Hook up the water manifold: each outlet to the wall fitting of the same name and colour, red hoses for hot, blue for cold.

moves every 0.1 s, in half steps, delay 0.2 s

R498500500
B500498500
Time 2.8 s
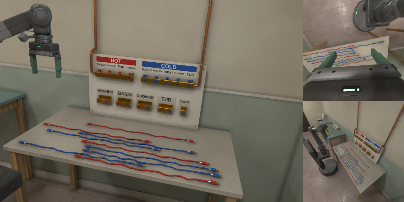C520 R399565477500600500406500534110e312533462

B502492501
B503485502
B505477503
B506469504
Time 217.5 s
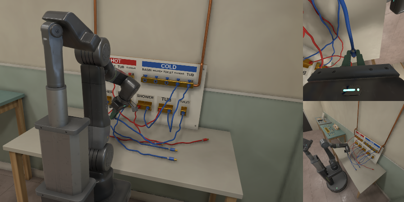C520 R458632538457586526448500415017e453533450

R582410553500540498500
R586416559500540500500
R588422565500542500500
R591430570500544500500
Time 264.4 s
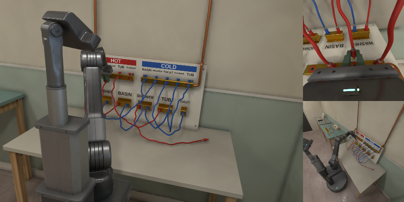C520 R431611635511587549402500522017e435555515

R504496508
hold
hold
R500498498
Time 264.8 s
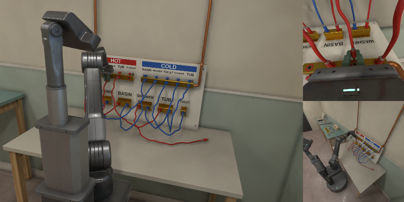C520 R432611638511587549402500522017e435557518

hold
hold
hold
hold
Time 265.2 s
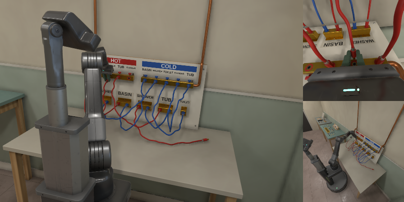C520 R432611639511587549402500522017e435557518

R502494498
R502492498
R502492498500500498500
R502492498
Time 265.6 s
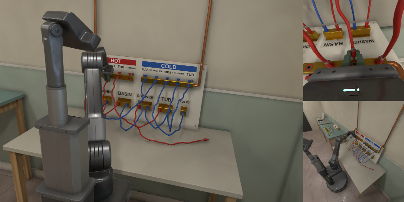C520 R431610639511587549402500522017e435557518

R502488498
R502486496
R502498496500500500500
R502498496502500500500
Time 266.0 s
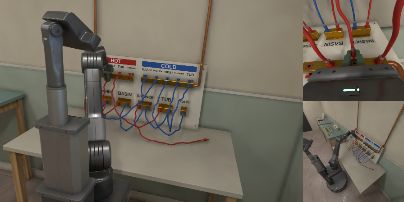C520 R432610639511587548402501522017e435558519

hold
hold
hold
hold
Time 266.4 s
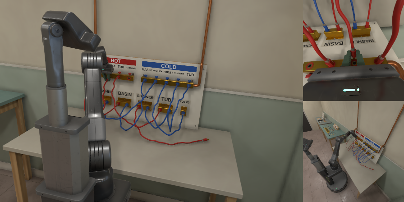C520 R432610638511587548402501522017e435557518

R502496498502500502500
R502492498504500502500
R502488498
R502484496
R501484492
R499488486
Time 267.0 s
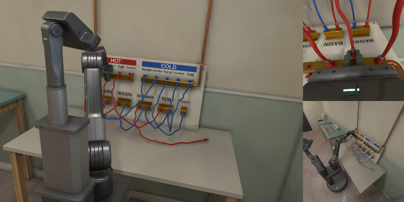C520 R432610638511587549402500522017e435557518

R499492478
R496494472
R496492470
R496490470
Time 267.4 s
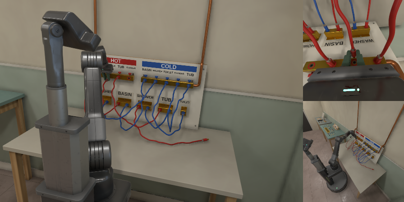C520 R431609636511586549402500522017e435555515

R497484480
R497476488
R499480492
R502486496
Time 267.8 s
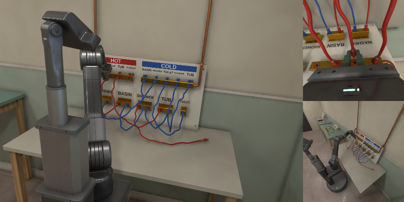C520 R430606631511586550402500522017e436551511

R502492498
R502494498
hold
hold
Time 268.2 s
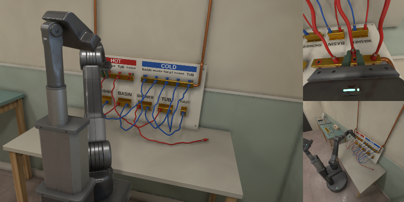C520 R430603631511586550402500522017e436551510

hold
hold
R502498500496500502500
R502496504494502502500
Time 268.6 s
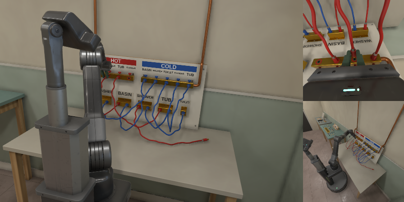C520 R430603631511586550402500522017e436551510

R503496508492502503500
R503496508492500503500
R504496508494500502500
R504494508496500500500
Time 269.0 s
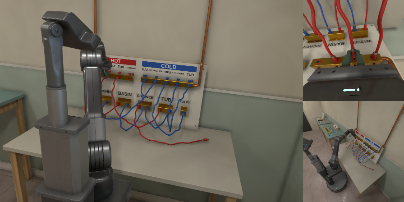C520 R430603632510589545403499522017e435553513

R502496506496500500500
R503498508
R504498508
R504498508
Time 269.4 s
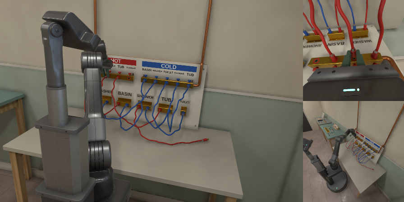C520 R430602634509590542403500522017e435557518

R504498508
R504496508
R504498508
R505498512
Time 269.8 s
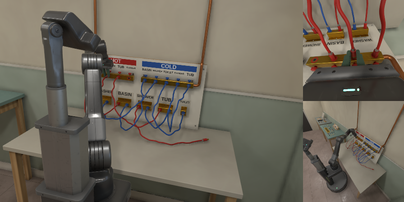C520 R431602636509590542403500522017e435559520

R505498514504500500500
R505500514
R505500514
R505502518
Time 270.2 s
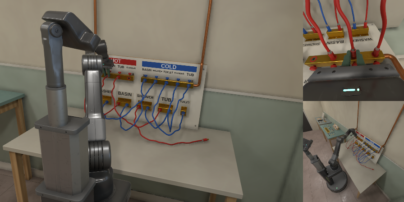C520 R431602638509590542402500522017e435561522

R507502522
R508504526506500500500
R508504528
R508504528
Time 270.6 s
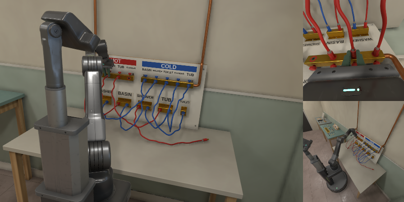C520 R431602638509591541403500522017e434562524

R508504530
R510504533
R510504537
R510504537
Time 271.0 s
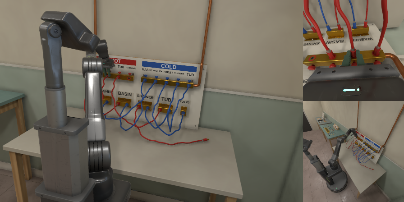C520 R432602640509591540402500522017e434565527

R510504537
R502502504500500500500
hold
hold
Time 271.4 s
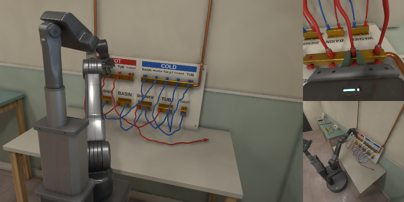C520 R432602641509592539402500522017e434567529

hold
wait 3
R504502504
hold
hold
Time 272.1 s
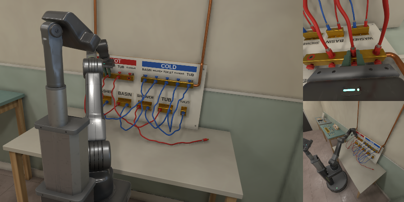C520 R432602641509592539402500522017e434566528

R502500498500500500520
R501500492
R499498492
R499494490
R499484486500504500500
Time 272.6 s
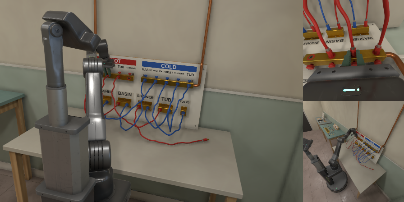C520 R432602641509592539402500522017e434565527

R501472480500506500500
R504456466500510500500
R515444447500514500500
R543456427500514502500
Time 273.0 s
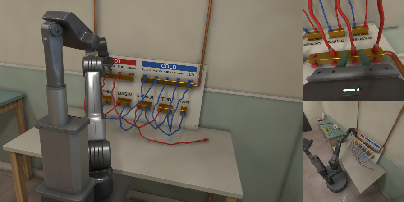C520 R432599638510592539403501525037e434563525

R575480413500512502500
R594498408500510500500
R600508409498510500500
R601512411498510500500
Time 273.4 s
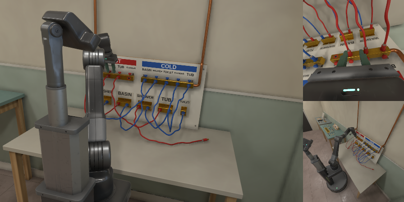C520 R443591622514591538406500534037e439551511

R600512409498508500500
R598510408500508500500
R598510410500508500500
R598512410498508498500
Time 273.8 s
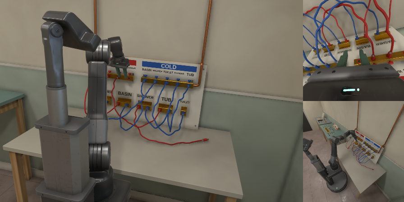C520 R465594602516592536409500540037e449540491

R598512410498508500500
R598512410498508500500
R601512411500510498500
R601514413500510498500
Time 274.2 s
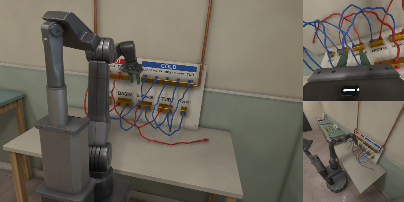C520 R487597583517592535411499546037e455535475

R601514415498508500500
R603516419498510500500
R607520423498510500500
R610524429498512500500
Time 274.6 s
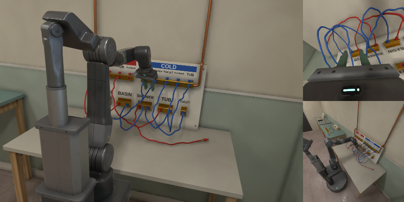C520 R509601564520592534414499551037e457533463

R614526435500512498500
R614530441500512498500
R617532445498514500500
R619536452498514500500
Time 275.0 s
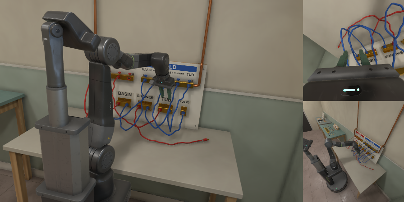C520 R533606549522592532419499558037e459533462

R622538458498514498500
R622540464498514498500
R622542470500516500500
R623546478500516500500
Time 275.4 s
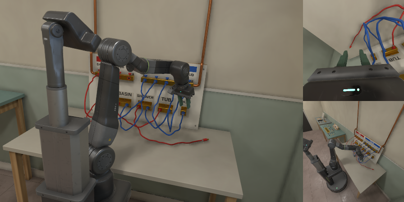C520 R559614539525592529425500566037e469535469

R623550484500516498500
R622556490498518498500
R616562501498520500500
R602572524500522500500
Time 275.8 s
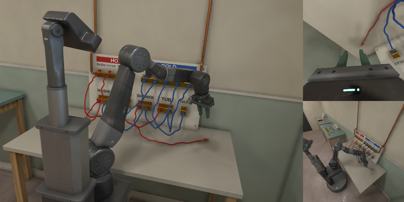C520 R586625534528593525434499575037e487541478

R581580547500524498500
R539580574500522498500
R496576594500520500500
R463564605500518500500
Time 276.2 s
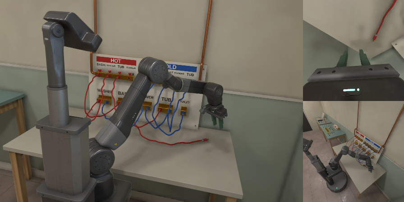C520 R606641540531593520447500585037e507554490

R446556602500514500500
R449546587500510498500
R458540571500508500500
R471536552502506500500
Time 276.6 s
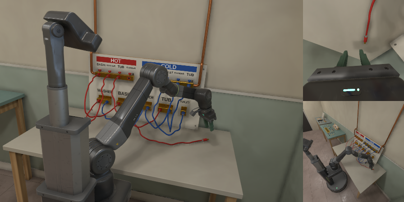C520 R599655562532593515458500591037e509563504

R484534537502504500500
R494538526500504500500
R501540520
R505534512
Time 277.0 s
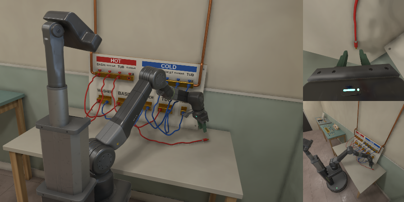C520 R594664572533593514462500592037e508569512

R506524504
R502512500
R500504500
hold
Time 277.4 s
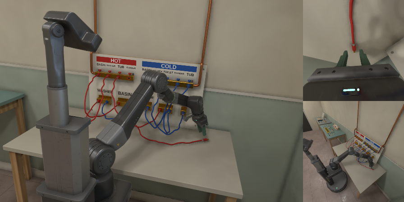C520 R595671575533593513463500593037e510574516

hold
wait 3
R494498498
R494498500
hold
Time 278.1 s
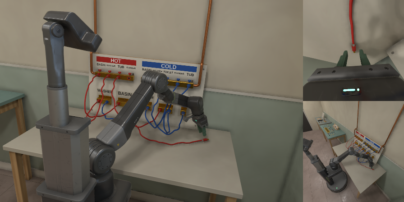C520 R595671575533593513462500593037e510575517

hold
hold
R500502500
R504510502
R512524503
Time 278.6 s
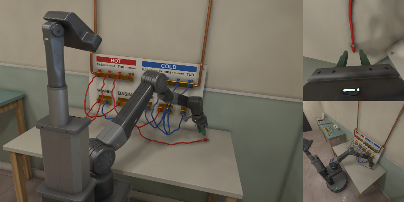C520 R595671575533593513462500593037e510574517

R518534507
R518538507
R516536507
R512528505
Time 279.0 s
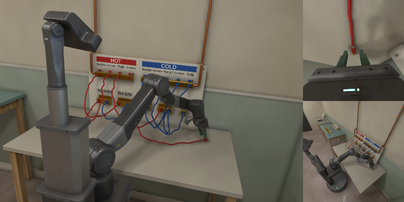C520 R598678576533593513463500593037e513579519

R506518502500500500464
R500508500
hold
hold
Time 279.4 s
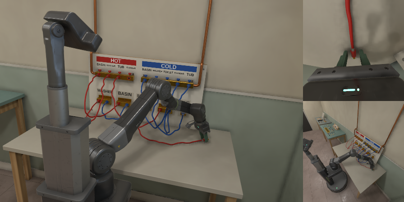C520 R601683577533593513463500593037e516584521

hold
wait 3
R496488496
R494474494502496500500
R490450493502494500500
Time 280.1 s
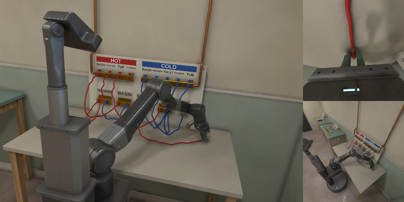C520 R601684577533593513463500593017e516585521

R487430489500492500500
R489410477500490500500
R491394460500490500500
R494388442500490500500
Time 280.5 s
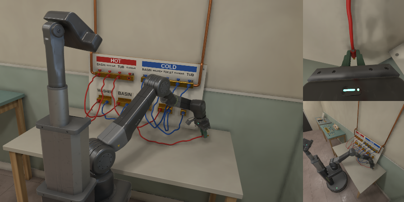C520 R599674576533593515459499591017e513578518

R496392430498492500500
R491392424498492500500
R485392425500492500500
R468396430500488500500
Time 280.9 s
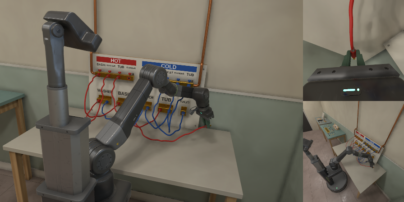C520 R598651565532593518452500588017e508564506

R448400437500486502500
R423408449498482502500
R405420458498480500500
R390434473500478500500
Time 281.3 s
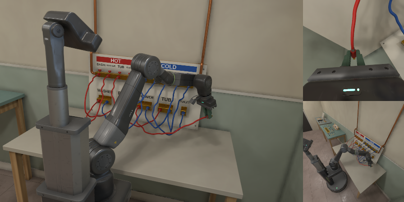C520 R592629550530593521445499583017e497550491

R381446483500478502500
R373458494498478502500
R370464504498478500500
R371468516500478500500
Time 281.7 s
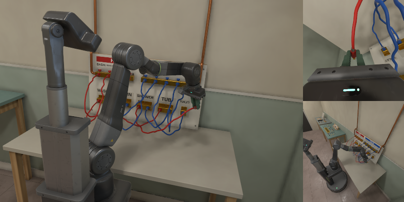C520 R569614543527593525432500574017e479539477

R371470526500478502500
R374470538500480502500
R377472548500482502500
R381474558500482502500
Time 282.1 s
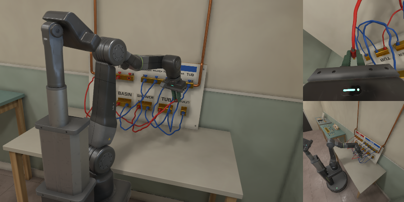C520 R541607546523593529421500562017e463534466

R384476565500484502500
R388478573500484502500
R393480579500486502500
R397482585500488500500
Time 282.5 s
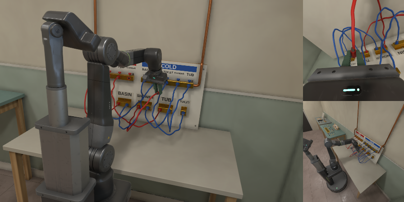C520 R516601557519593531414500551017e457533461

R399484589500488500500
R402484590502486502500
R404482590502488502500
R404484590500488502500
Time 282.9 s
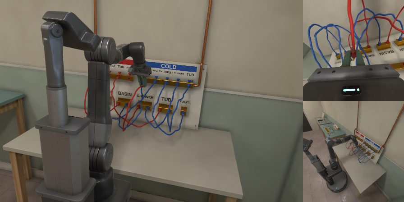C520 R494597575516593532409501543017e456534469

R405490590500486502500
R422510593502486500500
R444530594502484500500
R469540582500486502500
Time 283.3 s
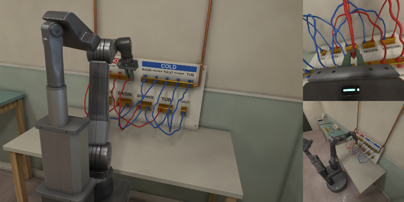C520 R473594595512594533406500533017e453537484

R490538565500488502500
R501524552
R507512544502496500500
R506504532
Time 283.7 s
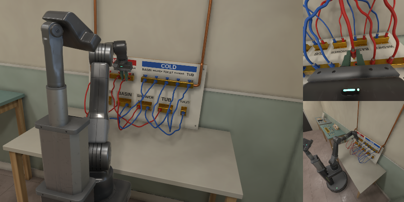C520 R464602613508594534403500524017e450544501

R505500522
R505496512
R502498506
hold
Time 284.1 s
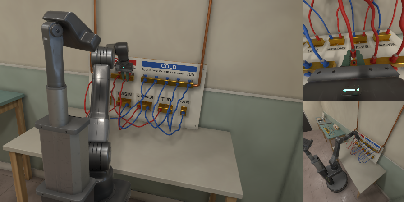C520 R465603621508593535402500522017e450549509

R500498500
hold
hold
hold
